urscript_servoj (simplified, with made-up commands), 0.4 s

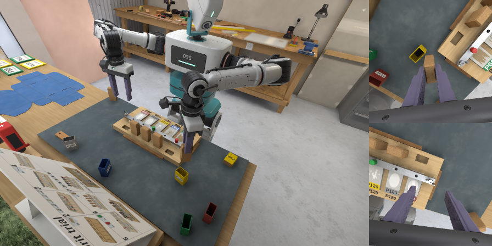R joints 108 39 -92 100 107 -99 51, 440 -174 1033, -3 -2 -100, 19 -98 1, 64. L joints 118 37 -114 82 112 -88 -7, 526 242 1018, 0 1 -100, -72 -69 -1, 21. Torso joints 346. Base. Camera 923 427 1512, -67 -35 -65, -52 85 8
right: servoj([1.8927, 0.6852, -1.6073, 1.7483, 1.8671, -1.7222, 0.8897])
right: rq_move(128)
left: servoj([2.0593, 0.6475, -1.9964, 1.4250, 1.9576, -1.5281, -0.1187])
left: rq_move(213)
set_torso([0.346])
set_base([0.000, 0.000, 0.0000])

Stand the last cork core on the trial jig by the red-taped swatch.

right: servoj([1.8953, 1.0167, -1.6248, 1.9445, 1.8462, -1.8028, 0.5379])
left: servoj([1.9899, 0.5480, -1.8975, 1.5584, 1.9197, -1.4882, -0.4870])
left: rq_move(255)
set_base([0.000, 0.000, 0.0001])
